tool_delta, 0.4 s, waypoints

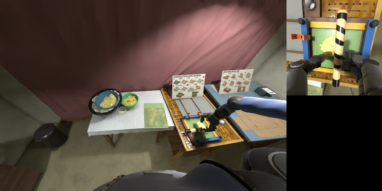R 556 820 419, -1 99 13, 15 13 -98, 50, tips 0 -37 176, 15 35 178, -15 35 178. Base. Camera 933, 0 72 70, 100 1 0

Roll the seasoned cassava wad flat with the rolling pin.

R500500498487500500499t500501500i500500500m500499500 B500500500
